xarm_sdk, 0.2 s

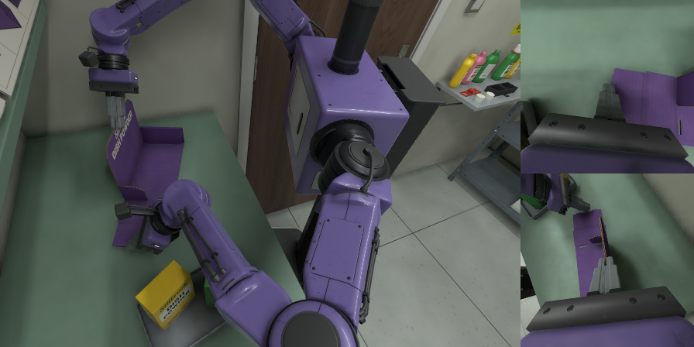R 566 6 175, -1 58 -81, 100 3 1, 2. L 497 255 22, 64 4 -77, 4 -100 -2, 0. Base. Camera 278 560 616, -10 -67 -74, -99 4 10
right.set_servo_cartesian([566.3, 6.1, 174.5, 179.5, -35.5, 92.2])
right.set_gripper_position(16)
left.set_servo_cartesian([496.9, 254.7, 22.3, -178.3, -39.9, 1.3])
left.set_gripper_position(0)
base.move(0.0, 0.0, 0.0)

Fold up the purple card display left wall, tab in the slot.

right.set_servo_cartesian([567.1, 6.8, 166.5, 179.7, -34.8, 92.2])
right.set_gripper_position(0)
left.set_servo_cartesian([499.5, 245.2, 52.2, -179.6, -39.9, 1.6])
left.set_gripper_position(3)
